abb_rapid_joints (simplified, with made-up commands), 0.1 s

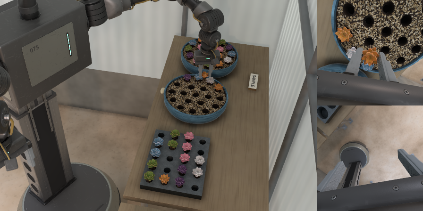R joints -28 142 35 97 -77 43 131, 481 -410 485, 0 0 -100, 0 -100 0, 110. L joints 100 77 -118 92 -72 2 58, 405 603 154, 0 -1 -100, -73 -69 0, 32. Torso joints 819. Base. Camera 1128 -640 1289, -45 57 -69, 77 64 2
T_ROB_R: MoveAbsJ [-28.2,142.2,35.5,97.4,-77.4,42.9,131.4], v10, fine, tool0;
T_ROB_R: g_MoveTo 110.0;
T_ROB_L: MoveAbsJ [100.5,77.2,-118.0,91.8,-71.9,2.0,57.6], v10, fine, tool0;
T_ROB_L: g_MoveTo 32.5;
Set_torso [819.3];
Set_base [0.0,0.0,0.0];

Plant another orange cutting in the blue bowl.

T_ROB_R: MoveAbsJ [-28.2,142.2,35.4,97.3,-77.4,42.9,131.4], v10, fine, tool0;
T_ROB_L: MoveAbsJ [100.4,77.3,-118.0,91.1,-72.1,2.2,56.5], v50, fine, tool0;
T_ROB_L: g_MoveTo 31.3;
Set_base [-0.1,0.0,0.0];
